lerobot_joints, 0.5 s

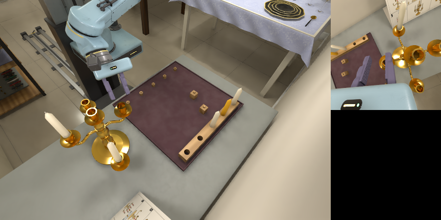R joints -24 56 -91 104 -58 -76 -53, 610 -250 286, 68 -21 -70, -29 -96 0, 33. Torso joints 480. Camera 942 -390 684, -39 42 -82, 72 70 2
{"j1.pos": -24.0, "j2.pos": 56.0, "j3.pos": -91.0, "j4.pos": 104.2, "j5.pos": -58.1, "j6.pos": -76.3, "j7.pos": -53.0, "grip.pos": 46, "t1.pos": 480.2}

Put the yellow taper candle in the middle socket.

{"j1.pos": -34.0, "j2.pos": 60.5, "j3.pos": -88.2, "j4.pos": 103.3, "j5.pos": -55.2, "j6.pos": -72.4, "j7.pos": -52.2, "grip.pos": 46, "t1.pos": 480.1}
